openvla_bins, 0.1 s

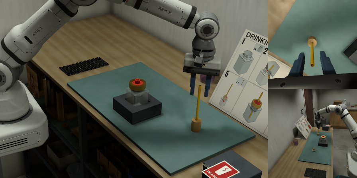R 208 9 1419, -2 87 48, -98 -13 18, 33. Camera 853, 2 -87 -49

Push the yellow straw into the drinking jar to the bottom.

128 129 128 128 128 128 52
